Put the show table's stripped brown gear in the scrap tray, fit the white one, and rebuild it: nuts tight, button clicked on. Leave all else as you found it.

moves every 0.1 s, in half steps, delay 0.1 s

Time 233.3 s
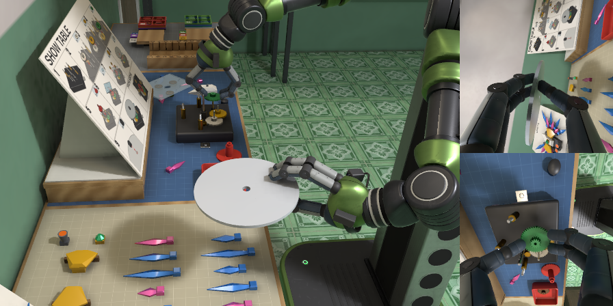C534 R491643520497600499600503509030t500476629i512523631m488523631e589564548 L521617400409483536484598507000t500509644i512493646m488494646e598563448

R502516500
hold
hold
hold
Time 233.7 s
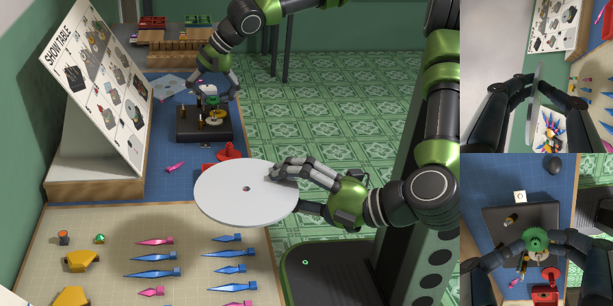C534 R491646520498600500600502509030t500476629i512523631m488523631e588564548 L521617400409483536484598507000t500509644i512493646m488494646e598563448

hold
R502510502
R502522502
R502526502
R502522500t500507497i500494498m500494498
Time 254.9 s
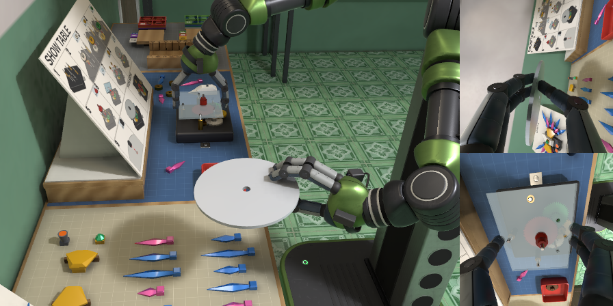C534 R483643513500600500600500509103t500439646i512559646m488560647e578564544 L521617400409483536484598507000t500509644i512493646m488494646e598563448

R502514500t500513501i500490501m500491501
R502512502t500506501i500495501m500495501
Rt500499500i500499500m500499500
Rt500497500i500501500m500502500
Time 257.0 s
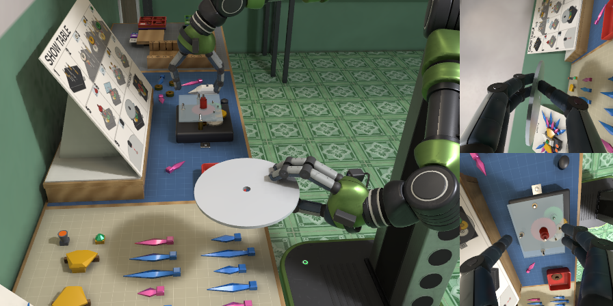C534 R480632518500600500600500499076t500453646i512545646m488547647e579564545 L521617400409483536484598507000t500509644i512493646m488494646e598563448

R465496564500520500500t500512500i500488500m500488500
R467498564500520500500t500512500i500488500m500488500
R467498564502520500500t500511500i500489500m500488500
R465500564502518500500t500505499i500497499m500496499
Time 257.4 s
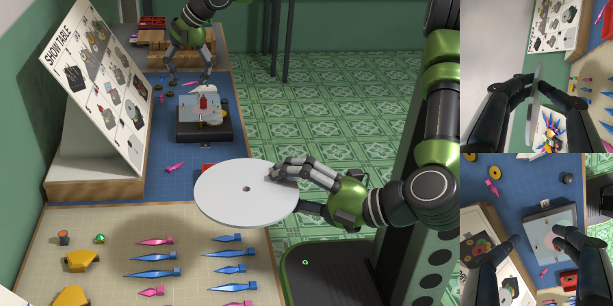C534 R474631528500600499599500488047t500468646i512531647m488533647e575563544 L521617400409483537484598507000t500509644i512493646m488494646e598563448

R465500564502518500500t500515495i500488497m500488497
R465502564500518500500t500503500i500499500m500498500
R467504562500520500500t500512497i500491498m500490498
R467508562500520500500t500495502i500502501m500501501
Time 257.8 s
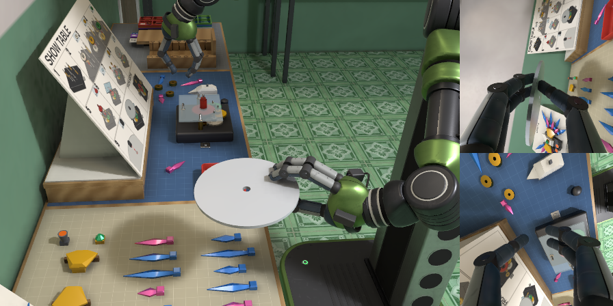C534 R469631537500600500598500478027t500479643i512523645m488524645e570563545 L521617400409483536484598507000t500509644i512493646m488494646e598563448

R468514560502520500500i500502501
R468522558502518500500
R471532555502518500500i500502501
R475542548500518502500
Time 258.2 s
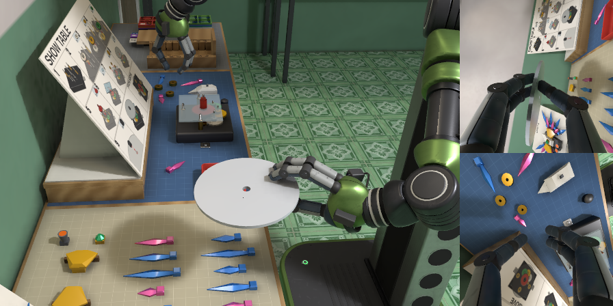C534 R463633548500600500595500467028t500477645i512523646m488523646e563562546 L521617400409483537484598507000t500509644i512493646m488494646e598563448

R478550540500520502500
R485552529500520502500
R489550522502520500500
R495544513502518500500
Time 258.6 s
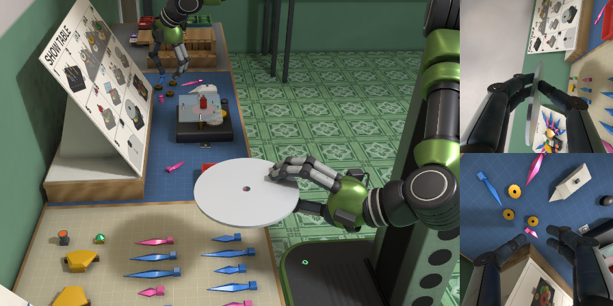C534 R458642556500600499590500456031t500476645i512524646m488524646e556560547 L521617400409483537484598507000t500509644i512493646m488494646e598563448

R498538508502518500500
R501534504500516500500
R502528502500514502500
R502520500
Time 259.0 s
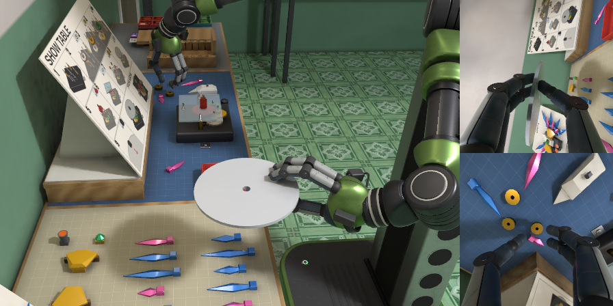C534 R457649558500600500585500447031t500476645i512524647m488524646e551558547 L521617400409483536484598507000t500509644i512493646m488494646e598563448

hold
R502502500500502500500
R502498500
hold
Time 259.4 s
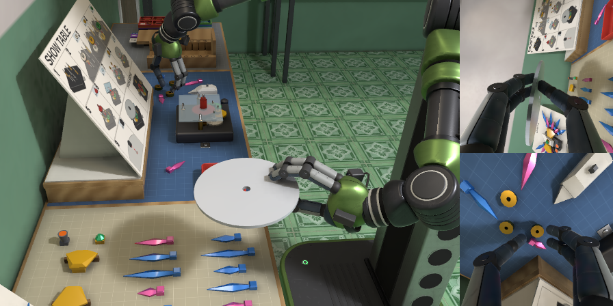C534 R457652558500600500582500443031t500476645i512524647m488524646e549557547 L521617400409483537484598507000t500509644i512493646m488494646e598563448

hold
R502508500
R502516500
R502522500
R502524500
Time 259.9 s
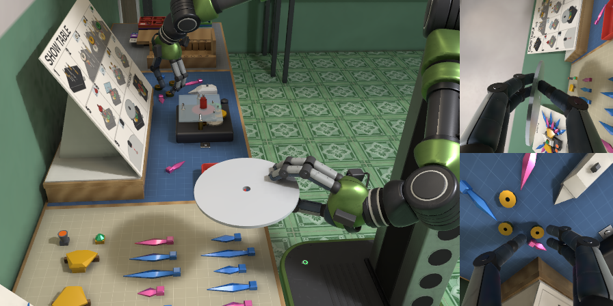C534 R457653558500600500582500443031t500476645i512524647m488524646e548557547 L521617400409483536484598507000t500509644i512493646m488494646e598563448

R502522500
R502516500 Li500527484
R502510500
hold
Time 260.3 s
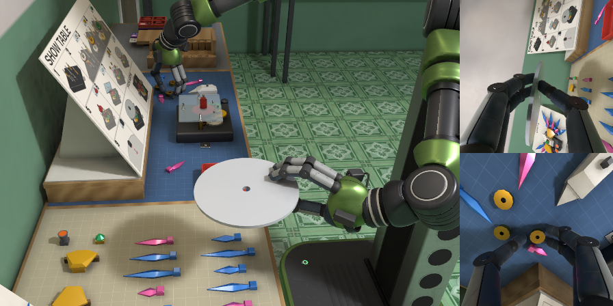C534 R457657558500600500582500443031t500476645i512524647m488524646e545556547 L521617400409483537484598507000t500509644i512493646m488494646e598563448

hold
Rt500503500i500496500m500497500
Rt500504500i500495500m500496500
Rt500504500
Rt500504500i500495500m500496500
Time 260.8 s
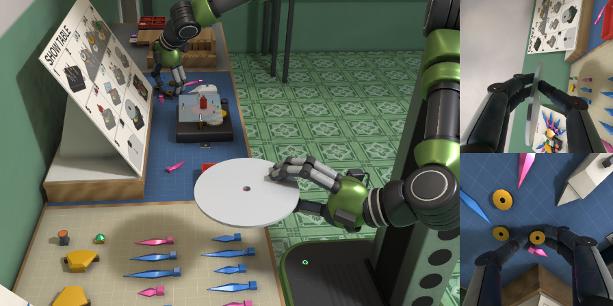C534 R457657558500600500582500443025t500478645i512521646m488521646e545555547 L521617400409483536484598507000t500509644i512493646m488494646e598563448

Rt500504500i500495500m500496500
Rt500504500i500495500m500496500
Rt500504500i500495500m500496500
Rt500499500i500501500m500496500
